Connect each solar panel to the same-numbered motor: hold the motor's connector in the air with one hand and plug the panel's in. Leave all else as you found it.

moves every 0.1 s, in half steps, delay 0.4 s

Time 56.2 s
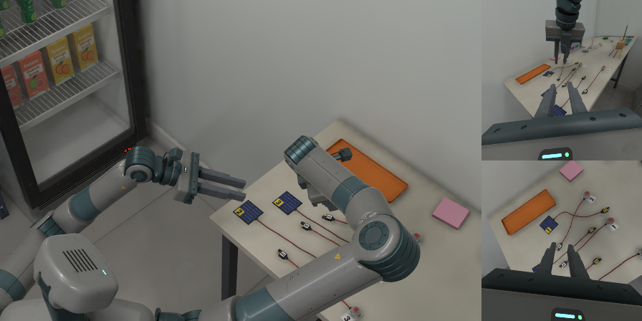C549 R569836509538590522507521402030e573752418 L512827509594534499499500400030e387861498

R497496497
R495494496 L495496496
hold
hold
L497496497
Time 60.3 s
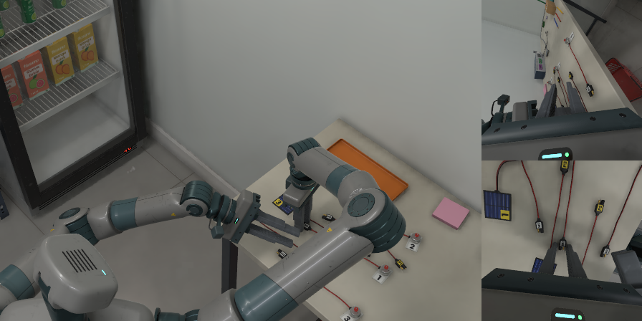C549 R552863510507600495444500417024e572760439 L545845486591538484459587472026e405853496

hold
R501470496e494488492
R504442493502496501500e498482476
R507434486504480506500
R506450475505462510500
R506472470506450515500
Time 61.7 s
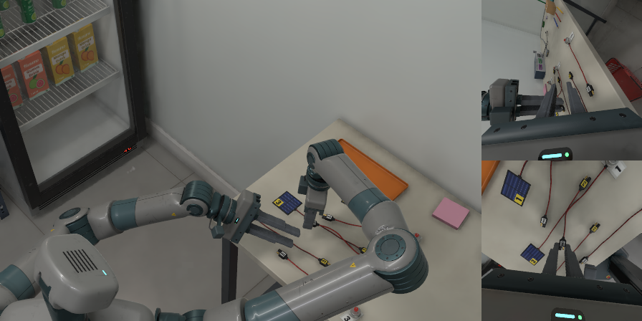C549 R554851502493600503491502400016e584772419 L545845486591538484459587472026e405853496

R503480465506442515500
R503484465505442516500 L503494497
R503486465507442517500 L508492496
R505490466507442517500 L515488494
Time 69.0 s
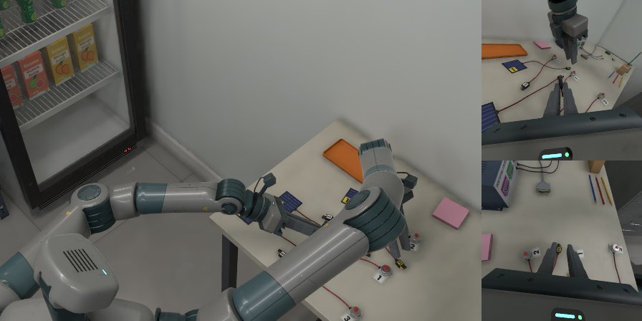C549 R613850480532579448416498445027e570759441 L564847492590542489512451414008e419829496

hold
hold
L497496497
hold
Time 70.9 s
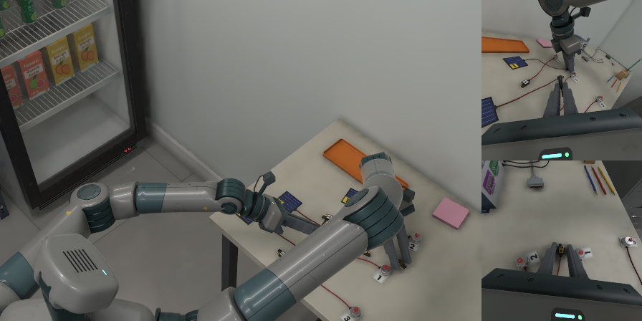C549 R614861478531579447414499448027e572764443 L564847492590542489513449415008e419829496

R497494497
R496470501
R485442506501502503500 L499498497497500501500
R456432517501514509500 L497496501487494502500e503494499
R426438525502526518500 L495498502473488504500
R403452530502536524500e482498534 L496498507464482507500
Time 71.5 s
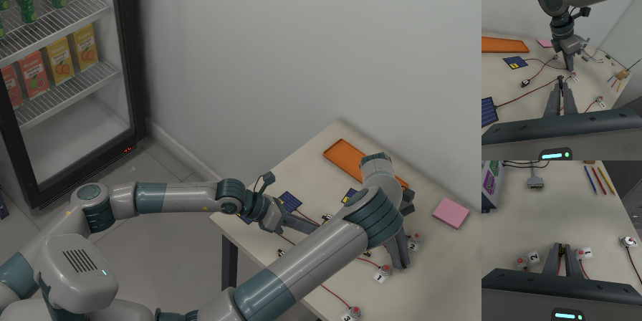C549 R614861478531579447414499448016e571763443 L564847492590542489514449415008e419829496

R395458534502538526500 L497500509459480507500e505494498
R391460535503540528500 L497500508458480507500e507492498
R390460537503540528500 L496500505458480507500e503494499
R395468549503540528500 L496500505458480507500
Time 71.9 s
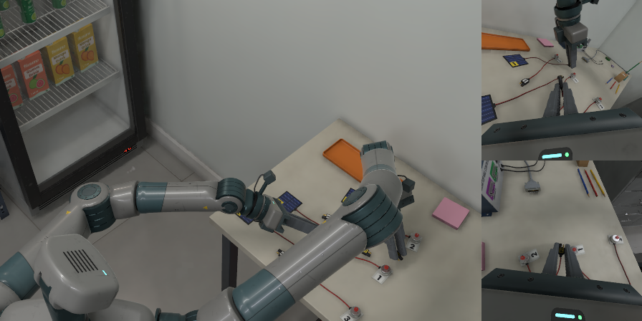C549 R606851481522581446410495456016e569760444 L564847492590542489517442421008e419828496

R399478561503540528500 L496500507459480507500e503492499
R405492575503540528500 L496500507459482507500e503488499
R408500585505540529500e502560558 L495500509460482505500
R410502590505542529500e507570555 L496498507458480505500
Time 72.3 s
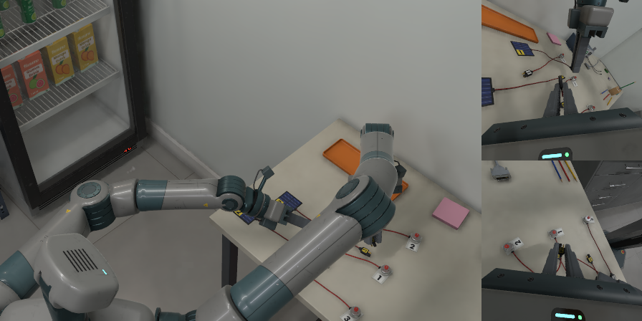C549 R589845487497583445405481477016e567760448 L564847494590543489528425440008e419827496

R415502587503540528500e510576546 L498498506460482505500e504492499
R440500560504528520500e511558535 L499496504471486505500
R466500531502516511500 L497498501
hold
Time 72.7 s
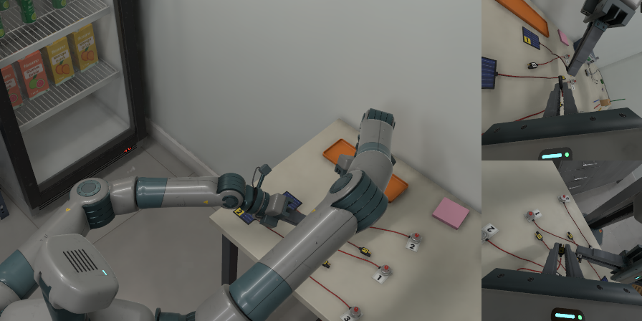C549 R573844500472582449406466498016e566768457 L564848495589544488537415463008e418825497

hold
L497496497
hold
hold
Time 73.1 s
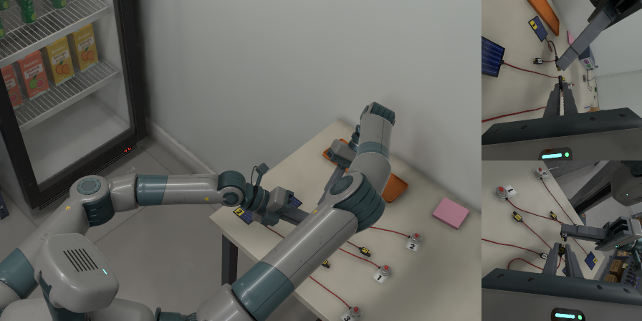C549 R564844510456578456411456511016e567774460 L564848497589544488541411480008e419823497

hold
R497498490500502500500
R495498484501504498500
R494498479
R494498481
R494498485500502500500
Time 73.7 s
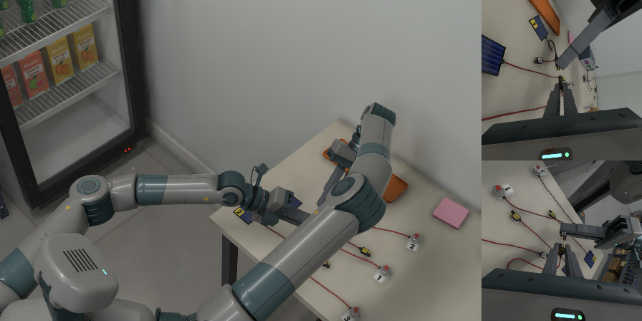C549 R564844510455578457411456512016e568774459 L564848496589544488541411480008e419823497

R496498488
R496498486
R495498484
R494500481
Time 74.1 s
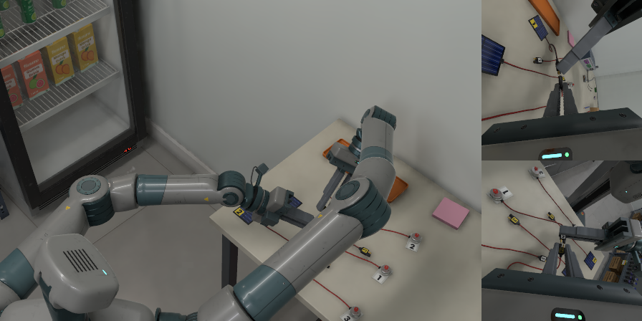C549 R563845507455579458411456513016e569773456 L564848496589544488541411480008e419823497

R494500481
hold
R494500487
hold
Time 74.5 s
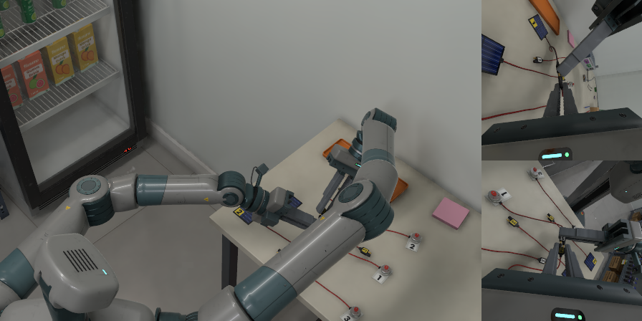C549 R563845506455579458411456514016e571772453 L564848496589544488541411479008e419823497

hold
hold
R493500483
R491502476
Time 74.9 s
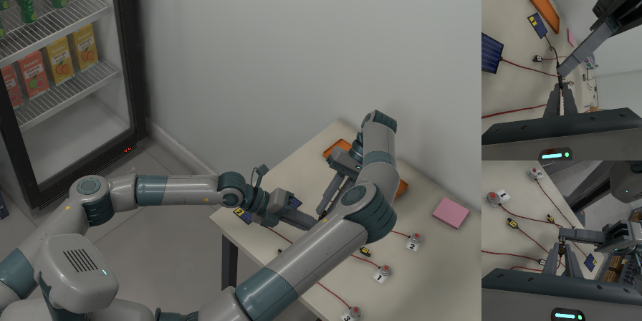C549 R563845505455579459411456514016e571772452 L564848495589544487541411480008e419823497

R491502470497498501500
R490502467
hold
hold
R494500492
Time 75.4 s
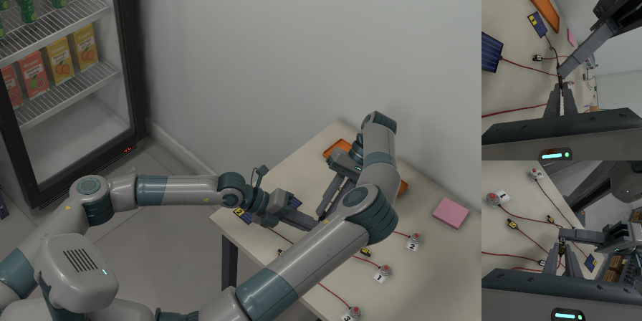C549 R563845504455580460411456514016e572771450 L564848494589544487541411480008e419823497

R497498503
R499498515
R500496519
R499496515
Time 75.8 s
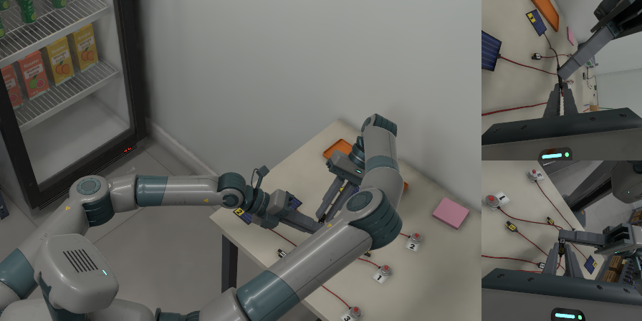C549 R563845502455580460411456513016e573771448 L563848494589544486541411479008e419823497

hold
R499496502
hold
hold
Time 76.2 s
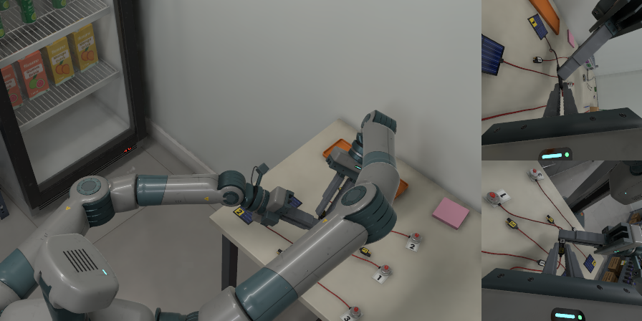C549 R563845505454578457411456513016e571773453 L564848497589544488541411480008e419823497

R499498497
R498498495 L496498494500500500522
hold
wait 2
L492494499
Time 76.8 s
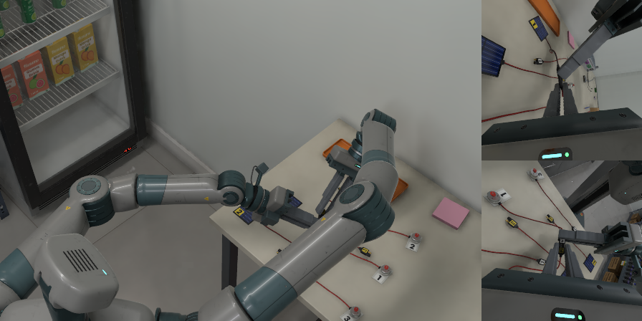C549 R563845505454578457411456513016e571773453 L564848497589544488541411480008e419823497

R499498496 L461478502
R505496487499498496500 L433464505
R525490458496490486500 L432464502503498499500
R548484428491482476500e503470467 L453476490503496499500
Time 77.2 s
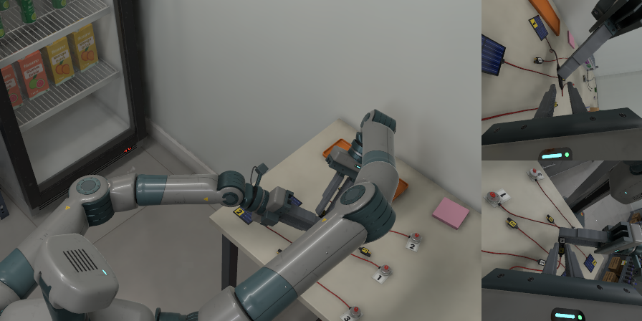C549 R563845505455578458411456513016e571772453 L563848496589544488541411480030e418823497

R569480403489476469500e505462453 L479486482
R582482397488474466500e504462451 L491492478502496501500
R597492415488476466500 L491494484500496500500
R611504441488476466500 L492496487501496498500
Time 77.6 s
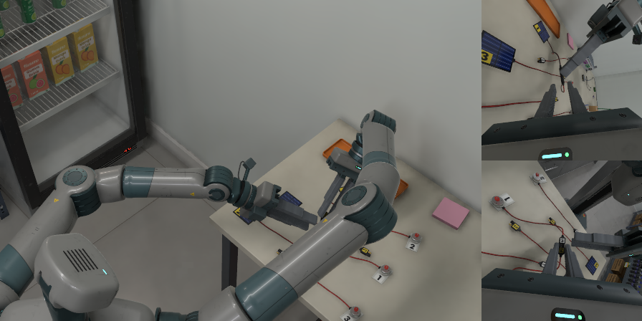C549 R566844500461580455408462510016e572770449 L554843497589544490541411479030e409817502

R627514463488478468500 L491498489
R635522476489478471500 L494496492503498499500
R638524479489480471500 L495494490502498501500
R637526477491480471500 L495494490
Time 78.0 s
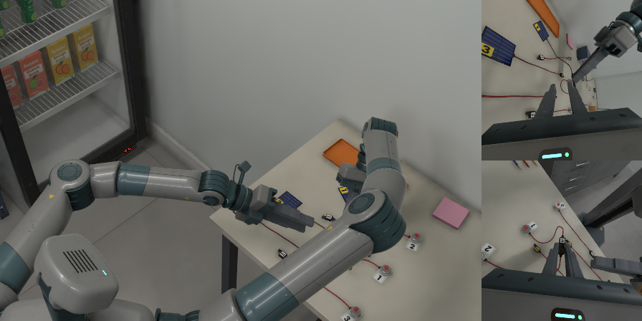C549 R582843486483582446402479499016e573765442 L553842494590544492541411480030e407814502

R627538469493484478500e506534521 L494496487500496500500
R610550462496488486500 L493496489
R575554466498492493500 L494496487501496498500
R539548479 L495496490
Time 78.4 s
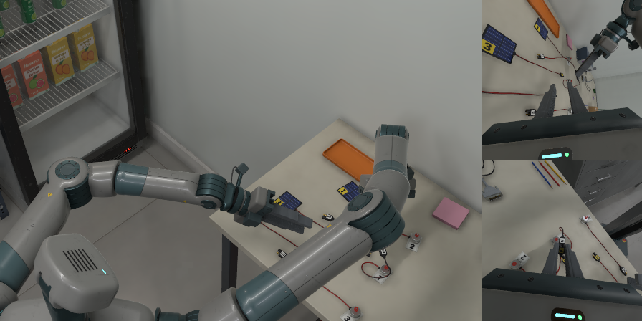C549 R604847482502580440401494489016e574769445 L552842493590543494541411480030e406813502

R511540491 L493496489503498499500
R499534497501498498511 L492494491
R499524497502500501500
R499512497 L498496495500498500500
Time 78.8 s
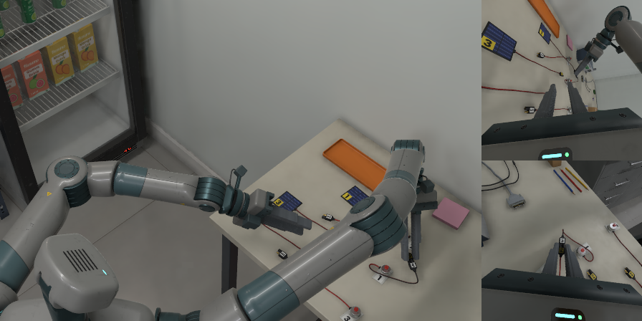C549 R619856477510578439401500484016e576774446 L552842492590543495541411480030e406812503

hold
L498498495
hold
hold
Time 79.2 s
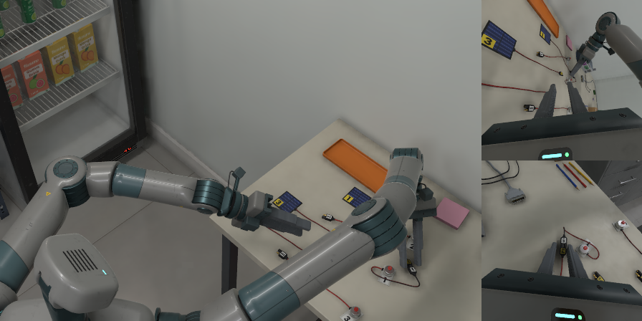C549 R619861477510579439401500483027e577777446 L551841491590543496541411480030e405812503

hold
hold
hold
hold
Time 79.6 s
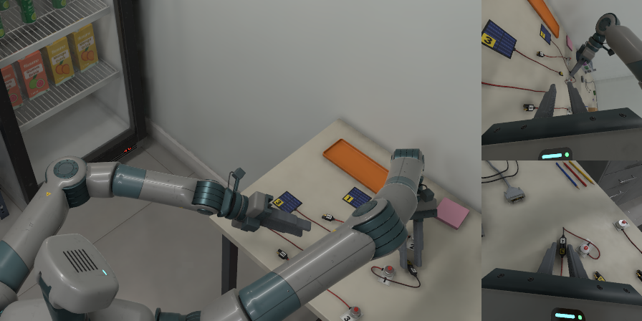C549 R619861477510579439401500483027e577777446 L551841491590543497542411480030e405813503

hold
hold
hold
hold
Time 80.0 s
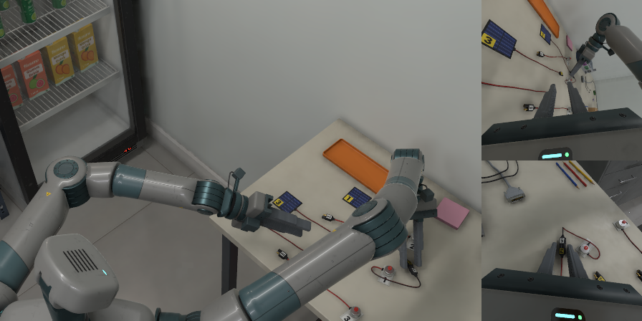C549 R619861477510579439401500483027e577777446 L551841491590543497542411480030e405813503

hold
R497450497
R490410499502498501503 L498498495500500500496
R452410505508490503500 L491498484503496499500
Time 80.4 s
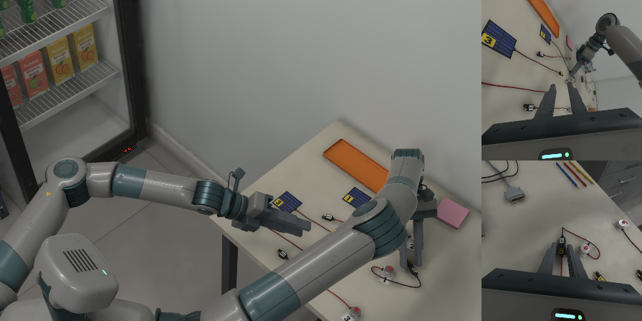C549 R619861477510579439401500483027e577777446 L551841491590543497542411480030e405813503

R408448509514480507500e495444446 L485498470504492499500
R373486514521474512500e500450437 L481498462505486498500
R357500517525470513500 L480498459505484498500
R353506517525470515500 L481498457505484498500
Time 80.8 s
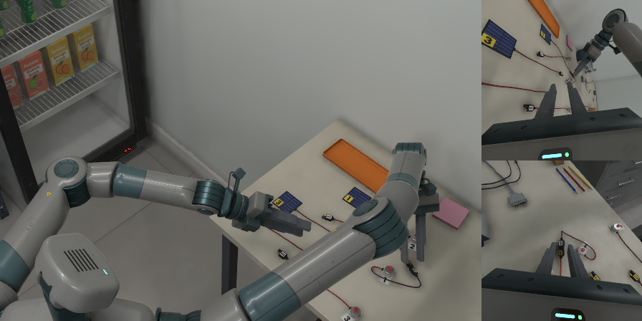C549 R618851478510580441402499482030e576771443 L551842490590543497542411480026e405813503

R350506519525470515500 L481496457505486498500
R350506519526470517500 L481496457505486498500
R350506519526470517500 L478498459506486496500e513534492
R348506518526470517500 L479498457506484496500e518526491
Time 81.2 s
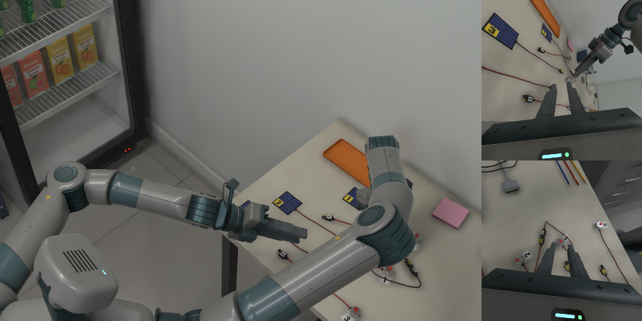C549 R596849480515587453406498466030e576763431 L548842484591542506542411481026e405820503

R348506518526470515500 L479498457505484498500e520524490
R347504520526470515500 L479498457505484498500e525522488
R347504520526470517500 L479496457505486498500
R347504520526468517500 L479496457505486498500
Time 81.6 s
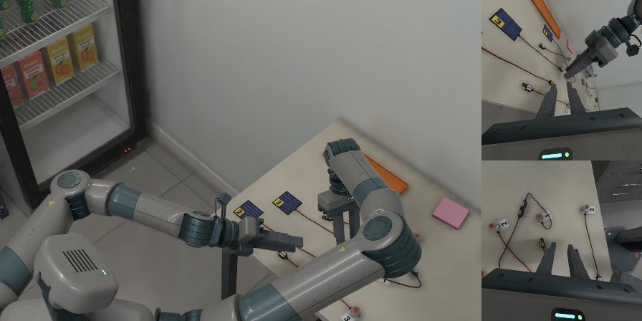C549 R572851484514594469414496449030e577761425 L545842478591540514542411482026e407825502

R354504518524470517500 L480496459505486498500
R394502513519478513500 L484496471
L491498484503494499500
R478500503
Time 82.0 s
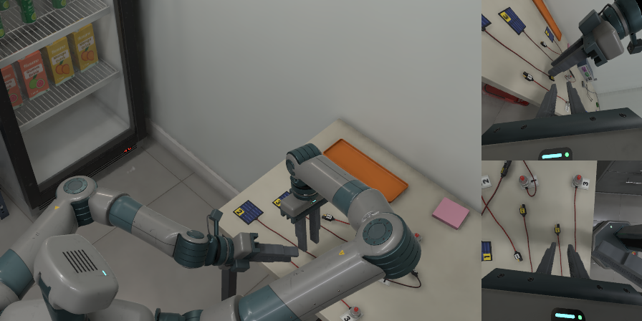C549 R547852487511598485425499434030e576759424 L541841471589538523542411483026e411829500

hold
hold
R496498499
hold
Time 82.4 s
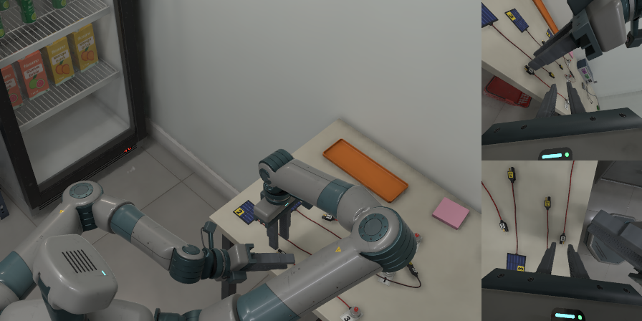C549 R534852489507600494432501427030e574758426 L540841467589537528542411484026e413830498

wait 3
L499498497
hold
L499500497
hold
hold
L499498497
hold
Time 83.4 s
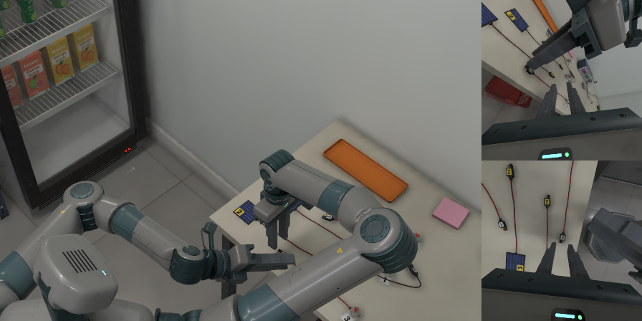C549 R534852489506600494431500427030e575758426 L540841467589537528542411484026e414831498

R499500497
R502518494
R505536491
R506546489
R505544491
R502536494
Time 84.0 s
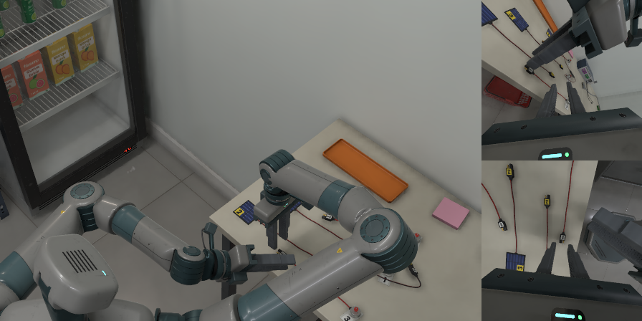C549 R534853489506600494432500427030e575758426 L540842467589537528542411484026e414831498

R499528496
R499516497
hold
hold
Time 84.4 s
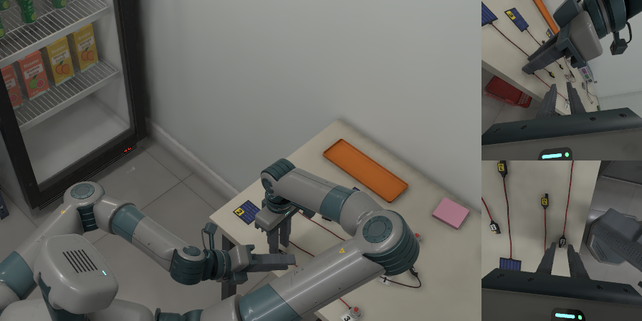C549 R535861488506600494431500427030e577762427 L540842467589537528543411484026e414831498

hold
R499498497500502500470
hold
hold
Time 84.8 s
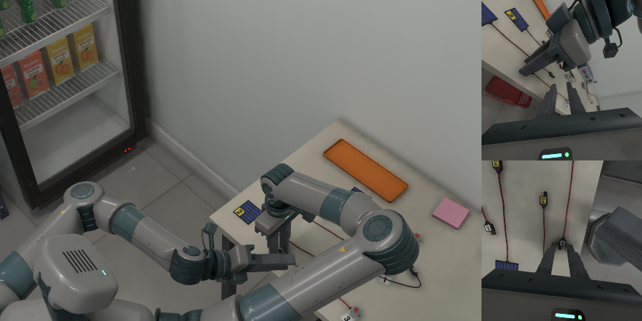C549 R536863488506600494432500427030e577762428 L540842467589537528542411484026e414831498

hold
R499482497
R502454494
R508436490500506506500 L498496499
R515440482501518517500 L498496499
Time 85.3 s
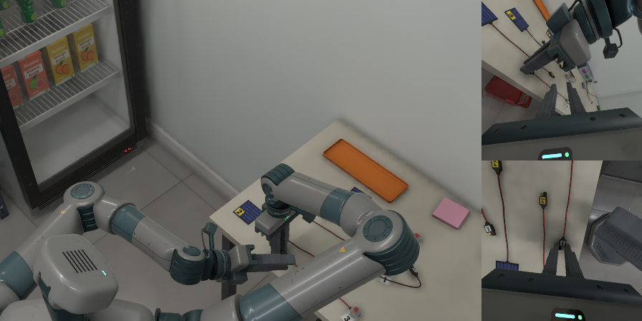C549 R536863488506600494431500428016e577762428 L540842467589537528542411484026e414831498

R518456477502530526500 L500496500
R521468475502536530500 L501498503
R523472476502538530500e548580421 L501498503
R521470475502538530500e543586424 L499496504
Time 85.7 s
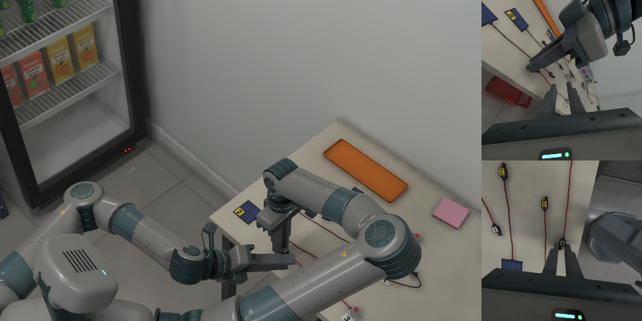C549 R537855486503600494429498430016e579763422 L540841467589537528542411484026e414831498

R521470475502536532500e530568424 L499496502
R518470477502536532500e515538425 L499496502
R520470477500536532500e506520426 L499498502
R522468478500536530500 L499498502
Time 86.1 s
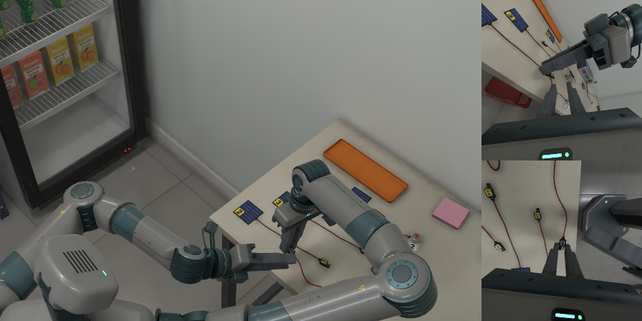C549 R541850483483599498417485447016e587776407 L540841468589537528543411484026e413831498

R519472481502530526500e500516437 L499498502
R513482487501520515500e501514460
hold
hold
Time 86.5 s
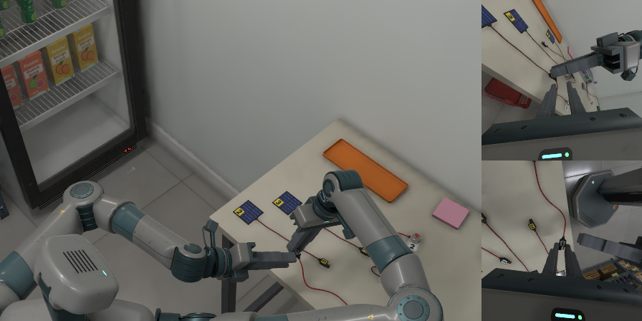C549 R544845479465594504412469465016e589782394 L541841469589537528542411484026e413830499

R498498499500500500500
hold
hold
hold
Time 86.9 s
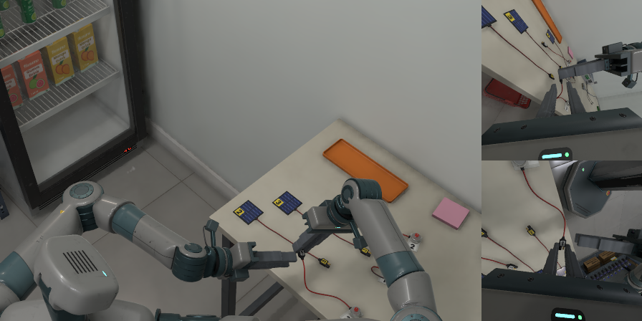C549 R546843478459591508411463472016e589783389 L541841469589537528542411484026e413830499

hold
hold
hold
R497498497
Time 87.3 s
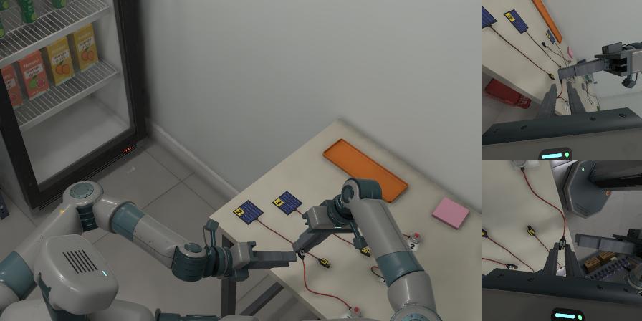C549 R546843478459591508411463472016e589783389 L541841469589537528542411484026e413830499

R496498499
hold
R496498499
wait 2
L508500503499500502500
L518504508497498503500e515488494
L530508512
L538514513
L540516512
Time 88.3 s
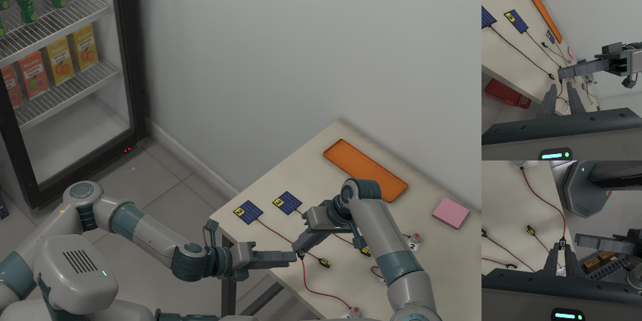C549 R546843478459591508411463472016e589783389 L541841469588537528543411484026e413830499

L539516511
L527510507
hold
hold
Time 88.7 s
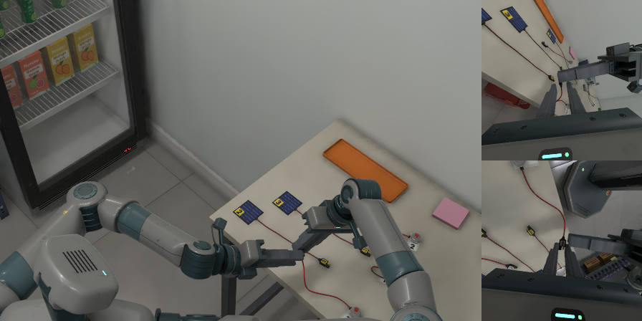C549 R546843478459591508411463472016e589783389 L547844471588539528544411485026e417830497

L499498497
L499498497500500500474
hold
hold
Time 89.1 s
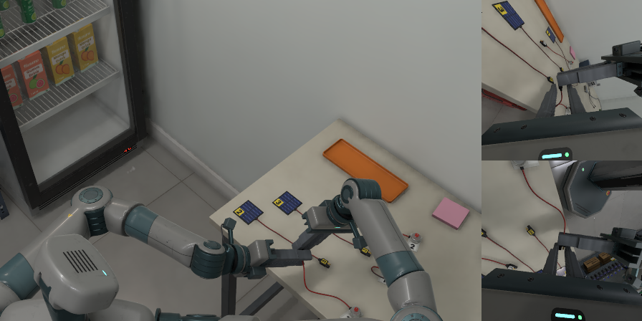C549 R546843478459591508411463472016e589783389 L551845473588539528544411485026e419831496

hold
hold
hold
R496500499500500500511
hold
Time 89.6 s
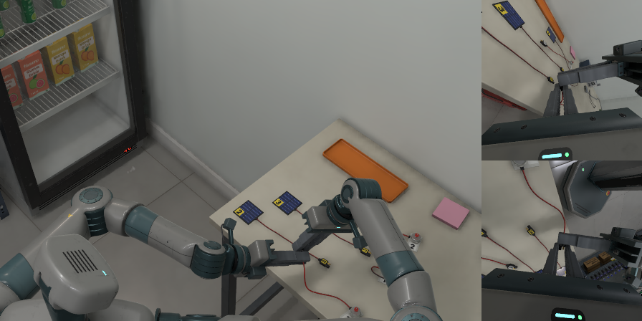C549 R546843478459591508412463472016e589783389 L551845473588539528544411486008e419831496

hold
hold
R510480497499498497503
R530450493498496495500 L496498499
R544442494493490489500e500496523 L496498501
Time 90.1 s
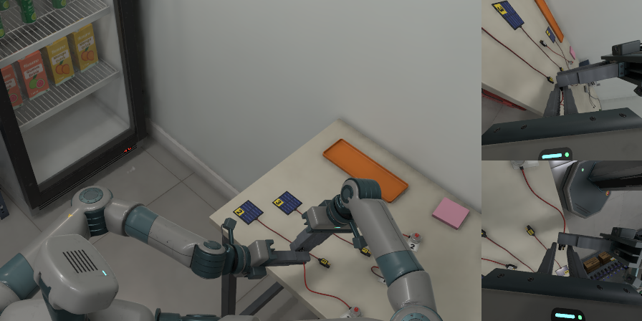C549 R546844478459591508412462472027e589783389 L551845472588539528544411485008e419831496

R551464498487482481500e507508549 L495496502
R549498504483476475500e506508574 L497496503502498501500
R552518509479474469500 L496496505
R553524512477472467500e482448576 L496496505
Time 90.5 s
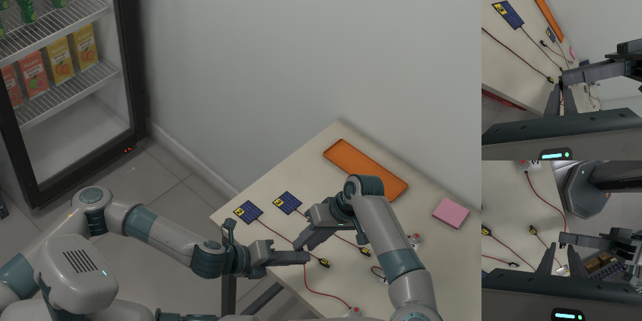C549 R550838477461592506411464471030e589782390 L551845473588539528544411485008e419831496

R553522512478472465500e467420578 L494494504501498498500
R557522513477468463500 L492494504501496498500
R566526516472464457500 L494494506
R574528519469458454500 L493494508501496498500
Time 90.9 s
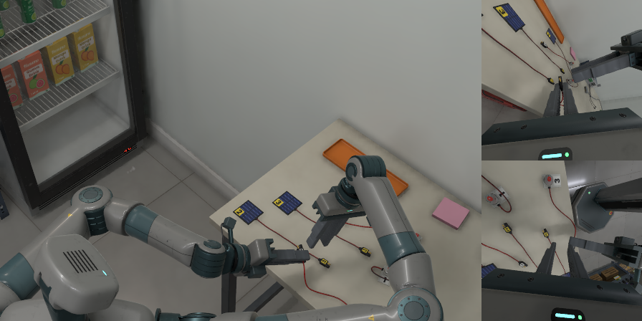C549 R559839479476597490411474462030e589780401 L550845474587539529545412485008e419831496

R579528523468458451500 L495494509e500496500
R579526523470456452500 L493494508503496499500e499492502
R581524523470458452500 L494494506
R580522525470456452500 L494496506502496501500
